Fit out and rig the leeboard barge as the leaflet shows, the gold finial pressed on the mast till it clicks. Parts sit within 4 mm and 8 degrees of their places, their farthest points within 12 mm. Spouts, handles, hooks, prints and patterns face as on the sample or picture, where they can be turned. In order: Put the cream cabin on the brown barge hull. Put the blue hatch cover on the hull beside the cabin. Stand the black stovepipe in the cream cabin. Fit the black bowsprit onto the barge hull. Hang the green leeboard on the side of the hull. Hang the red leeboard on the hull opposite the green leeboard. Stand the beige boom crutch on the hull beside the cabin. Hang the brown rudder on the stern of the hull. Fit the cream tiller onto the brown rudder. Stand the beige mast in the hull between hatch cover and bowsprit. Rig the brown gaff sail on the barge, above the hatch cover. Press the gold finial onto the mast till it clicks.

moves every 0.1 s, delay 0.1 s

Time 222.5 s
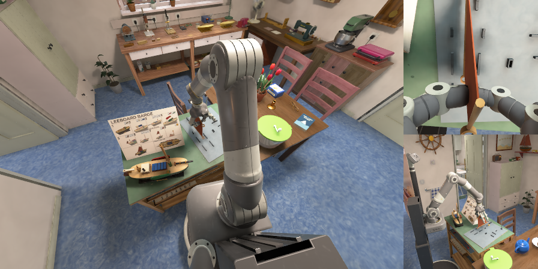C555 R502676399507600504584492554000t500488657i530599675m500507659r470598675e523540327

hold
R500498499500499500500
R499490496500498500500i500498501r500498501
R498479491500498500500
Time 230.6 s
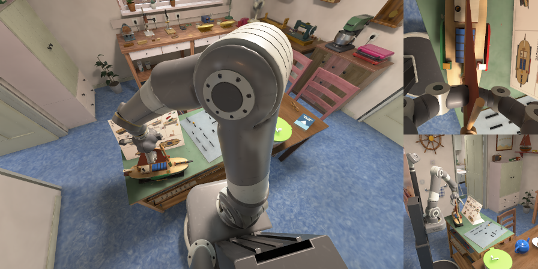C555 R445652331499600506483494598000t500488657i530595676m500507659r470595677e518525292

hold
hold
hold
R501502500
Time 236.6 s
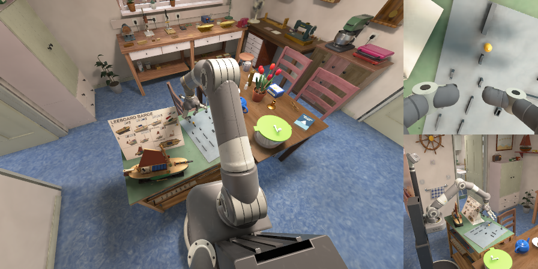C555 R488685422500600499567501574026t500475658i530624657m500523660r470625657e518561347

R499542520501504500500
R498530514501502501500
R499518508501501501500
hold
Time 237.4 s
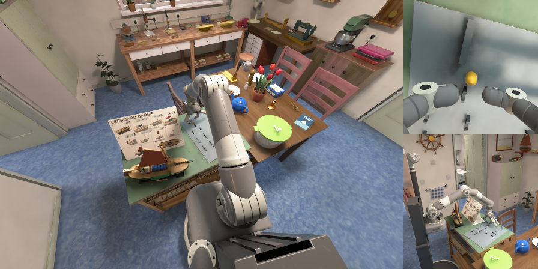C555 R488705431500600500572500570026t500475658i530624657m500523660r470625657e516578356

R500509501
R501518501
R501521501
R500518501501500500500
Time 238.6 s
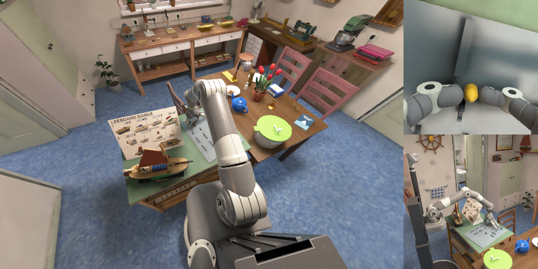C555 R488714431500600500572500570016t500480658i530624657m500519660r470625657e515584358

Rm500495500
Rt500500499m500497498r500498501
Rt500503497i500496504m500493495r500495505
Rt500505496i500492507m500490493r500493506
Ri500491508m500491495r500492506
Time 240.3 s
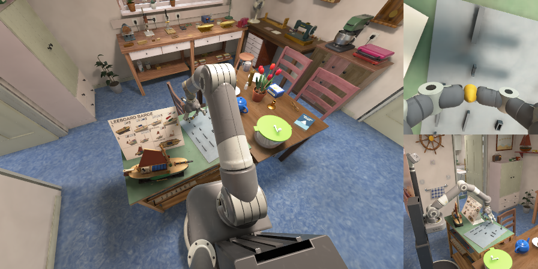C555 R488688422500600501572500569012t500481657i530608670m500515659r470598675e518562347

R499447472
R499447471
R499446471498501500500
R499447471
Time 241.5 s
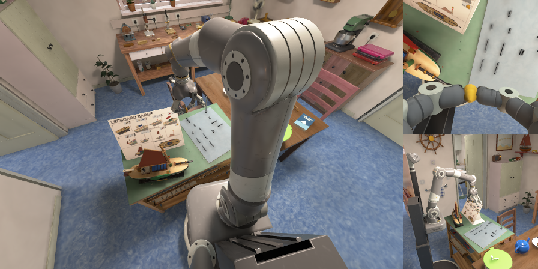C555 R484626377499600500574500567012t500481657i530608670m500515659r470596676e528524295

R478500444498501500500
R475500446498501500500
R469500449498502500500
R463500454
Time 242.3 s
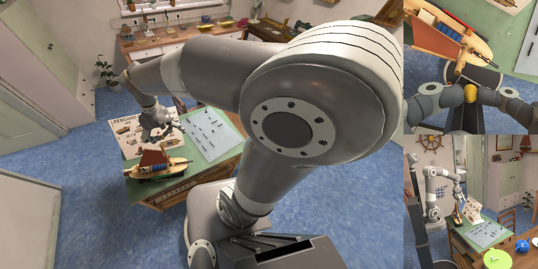C555 R459626335500600498577501564012t500481657i530608670m500515659r470596676e530521277

R498511498
R500503500
hold
hold
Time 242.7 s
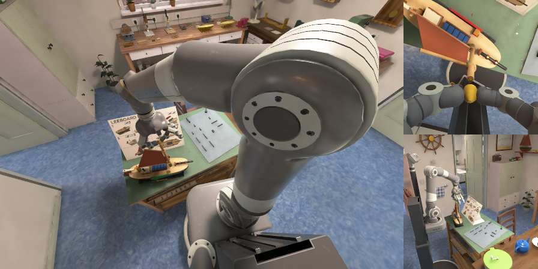C555 R457631333499600497577502564012t500481657i530608670m500515659r470596676e528521279

R500503501
R500506501
R500507500
R499506500
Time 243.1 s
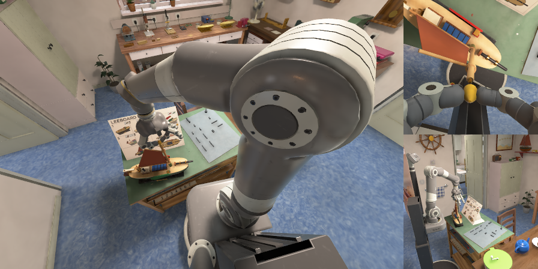C555 R457632333499600497577502564012t500481657i530608670m500515659r470596676e528522279

R499506500
R500506500
R500504500
hold
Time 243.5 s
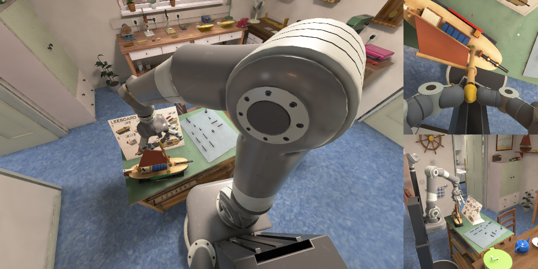C555 R456635333499600497577502564012t500481657i530608670m500515659r470596676e527522281

hold
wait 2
R500501500
hold
R500502500
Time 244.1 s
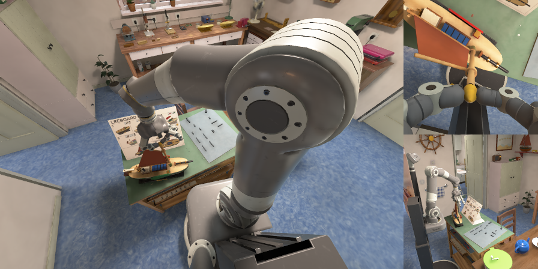C555 R456635333499600497577502564012t500481657i530608670m500515659r470596676e527522281

hold
R500502500
R500502500
R501503500
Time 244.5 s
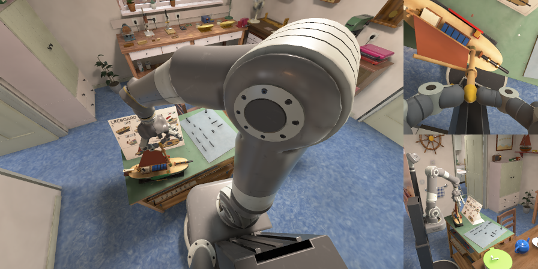C555 R456636333499600497577502564012t500481657i530608670m500515659r470596676e527522281

R500504500
R500504500
R500503500
hold
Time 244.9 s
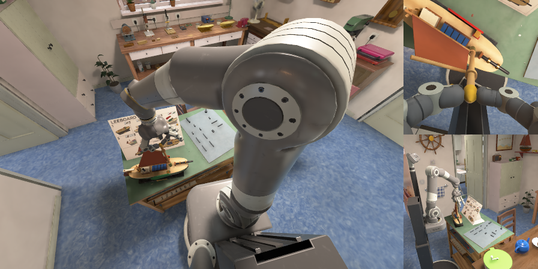C555 R456638333499600497576503564012t500481657i530608670m500515659r470596676e526522282

hold
R501501499
hold
R502501498
hold
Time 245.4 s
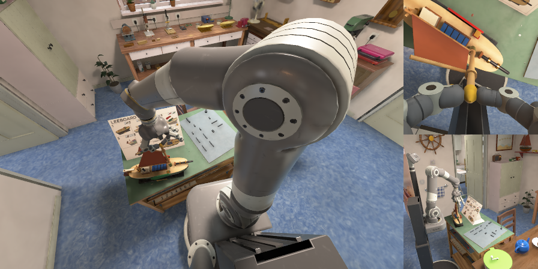C555 R456638333499600497577502564011t500481657i530608670m500515659r470596676e526522282

R501500499
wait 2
Rt500505498m500493497
Rt500502499m500497499
Rt500499500m500501500
Rt500498500m500502500
Rt500496500m500503500
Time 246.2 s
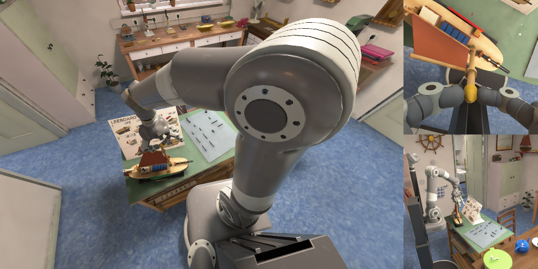C555 R457638332499600497577502564014t500480657i530608670m500517659r470596676e527522281

Rt500495500m500504500
Rt500494501i500508494m500506500r500514492
Rt500497501i500511492r500521487
Ri500509493m500503501r500520487
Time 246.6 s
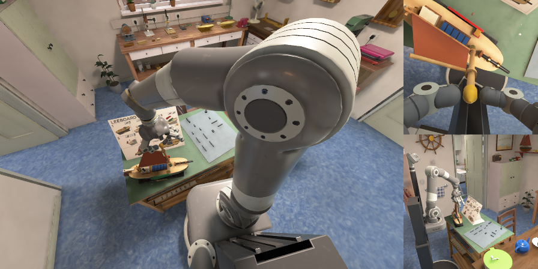C555 R457638332499600497577503564023t500475657i530610669m500521659r470601673e527522281

Rr500516489
Ri500505496r500511492
Ri500506495r500507494
Rr500503497
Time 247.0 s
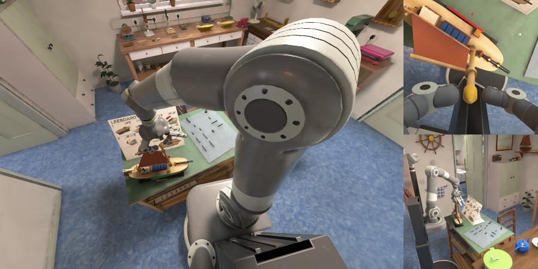C555 R457638332499600497577503564026t500474658i530615665m500524660r470623659e527522281

Ri500505496r500503497
Ri500505496r500503497
R500499500
R500491500i500505496r500503497
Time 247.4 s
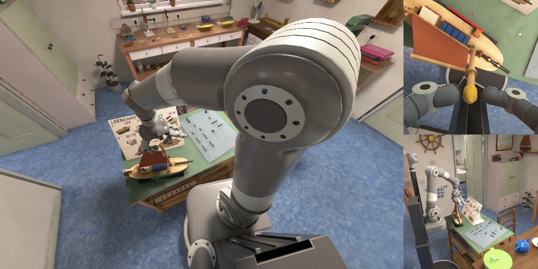C555 R457638332499600497577503564026t500474658i530621661m500524660r470621661e527522281

R501484500r500503497
R501488500r500503497
R500496500
Ri500501499r500503497
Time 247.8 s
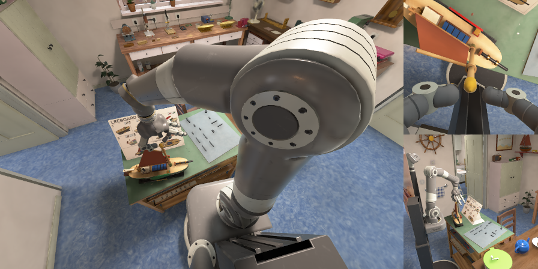C555 R457633333499600497577503564026t500474658i530624658m500524660r470619662e528521279

Rr500506494
Re502500504
hold
hold
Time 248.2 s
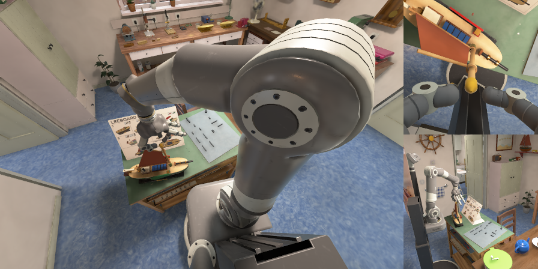C555 R457633332499600497576502564026t500474658i530625657m500524660r470618662e528522280

hold
hold
Re503501504
hold
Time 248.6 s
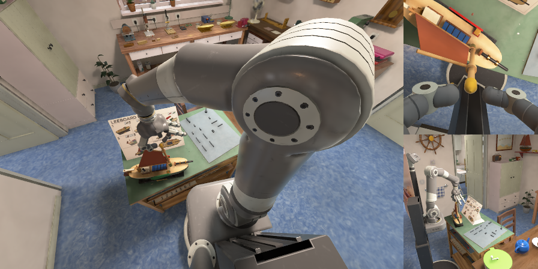C555 R457633332499600497576502564026t500474658i530625657m500524660r470619662e528522280

hold
Re503500504
hold
hold
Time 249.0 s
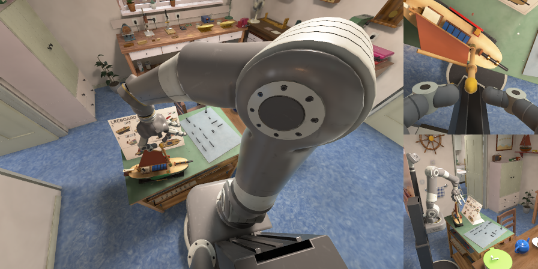C555 R457633332499600497577502564026t500474658i530625657m500524660r470619662e530522282

Re504500506
hold
Re505501507
hold
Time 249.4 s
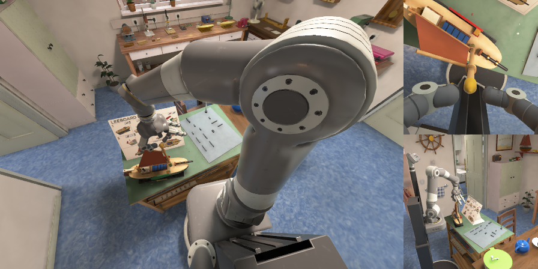C555 R457633332499600497577502564026t500474658i530625657m500524660r470619662e531522283

Re507501510
Re509502513
Re509502514
Re509503515
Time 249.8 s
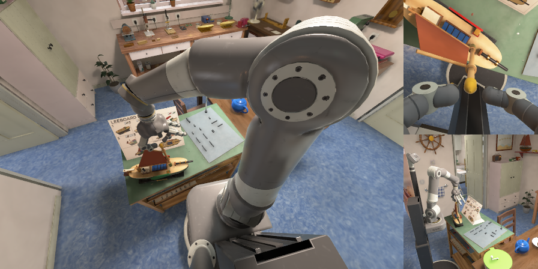C555 R457633332499600497577502564026t500474658i530625657m500524660r470619662e534522287

Re511504517
Re512505519
Re512506520
Re512506521
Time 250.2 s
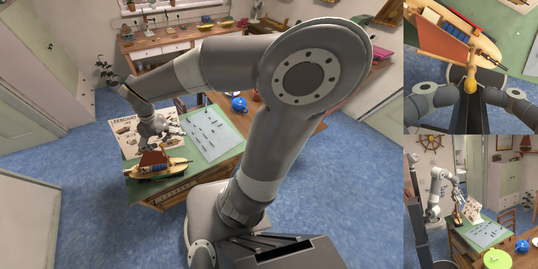C555 R457633332499600497577502564026t500474658i530625657m500524660r470619662e539524295

Re512507522
Re512509522
Re511510522
Re511510523
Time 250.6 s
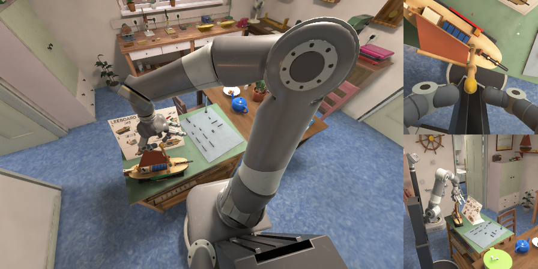C555 R457633332499600497577503564026t500474658i530625657m500524660r470619662e544527304

Re510511523
Re510512523
Re509513523
Re508514523
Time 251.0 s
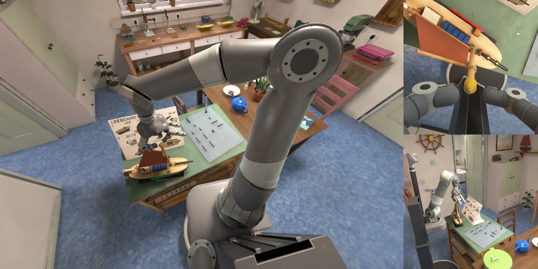C555 R457633332499600497577503564026t500474658i530625657m500524660r470619662e549532314

Re508515522
R503498497501501502500t500493500m500507500e514514518
R511490491504501506500t500487503m500515506e532513508
R519484486506502509500t500484511m500518515e547515502
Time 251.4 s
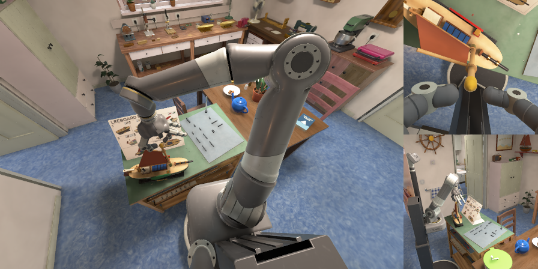C555 R458632331496600499577504564031t500472658i530625657m500526660r470619662e554538323

R525484482508503512500t500475517m500525516e558524502
R527487480510503514500t500479515e562534505
R523490483508503512500m500512505e551530502
R516493487505502508500t500493503e533519496
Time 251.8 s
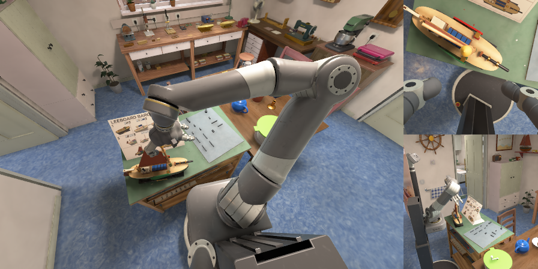C555 R468626324478597513578510561081t500448674i530625657m500552677r470619662e578549325

R507498493503501504500
Rm500501500
R500500500t500500499
Rt500499500
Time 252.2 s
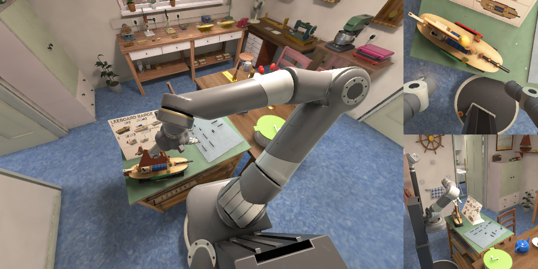C555 R471624322472594517579512560089t500443676i530625657m500555678r470619662e588554323

hold
hold
hold
hold
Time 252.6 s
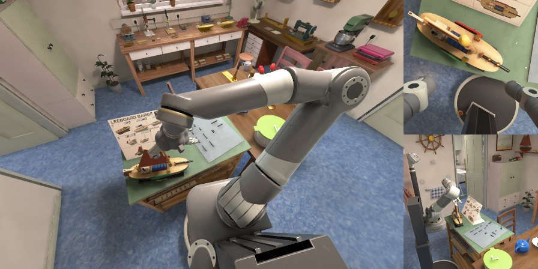C555 R471624321472595517579512560090t500442676i530625657m500556678r470619662e588554323

hold
hold
hold
hold
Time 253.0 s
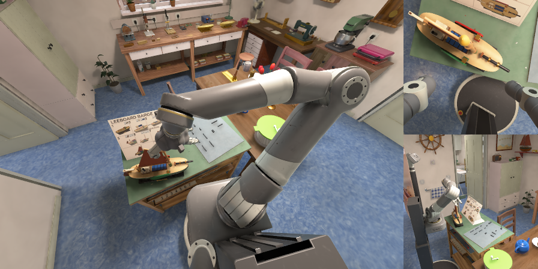C555 R471624321472595517579512560090t500442676i530625657m500556678r470619662e588554323

done
